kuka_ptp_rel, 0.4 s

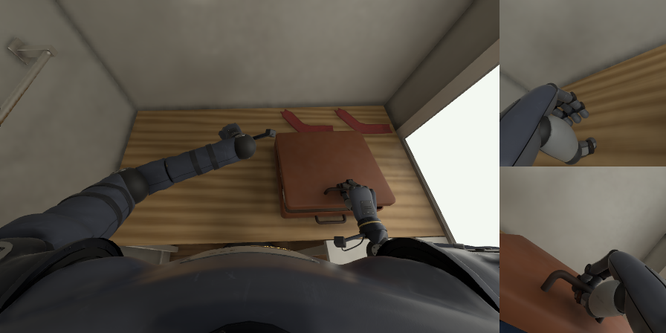R joints 5 75 -84 119 -76 -70 134, 338 -318 978, 64 3 -76, 76 3 64, 0, tips 16 46 122, 24 54 125, 5 49 123, -10 43 56, -22 42 51. L joints 40 17 -73 92 -6 -90 93, 543 55 967, 18 5 -98, -90 -40 -19, 31, tips 14 -24 124, 21 -70 125, 4 -70 125, -12 -70 121, -28 -72 110. Torso joints 896. Base. Head 0 63. Camera 114 -1 1587, 45 0 -89, 0 -100 0

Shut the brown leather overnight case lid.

R: PTP_REL {A1 -0.66, A2 -1.93, A3 -0.30, A4 -2.84, A5 -2.14, A6 -1.37, A7 1.33}
R: GRIP(0.4)
L: PTP_REL {A1 0.01, A2 -0.03, A3 0.00, A4 -0.06, A5 0.01, A6 0.02, A7 -0.01}
L: GRIP(30.9)
